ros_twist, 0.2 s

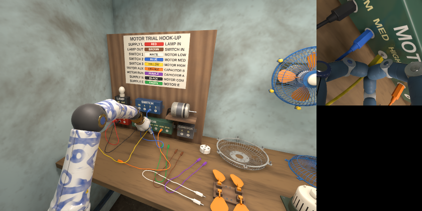R 699 64 78, 68 -2 -73, 35 -87 35, 1, tips 0 -9 133, 4 3 130, -9 6 133. Base. Camera -66 -306 547, 88 35 -33, 37 -93 2

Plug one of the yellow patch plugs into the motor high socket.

twist: {linear: {x: 0.004, y: 0.000, z: 0.011}, angular: {x: 0.02, y: -0.03, z: 0.01}}
gripper: {position: 0.013}
thumb: {thumb_x: 0.000, thumb_y: 0.060, thumb_z: -0.060}
index: {index_x: -0.070, index_y: -0.040, index_z: -0.095}
middle: {middle_x: 0.070, middle_y: -0.040, middle_z: -0.100}
cmd_vel: {linear: {x: 0.000, y: 0.000}, angular: {z: 0.00}}
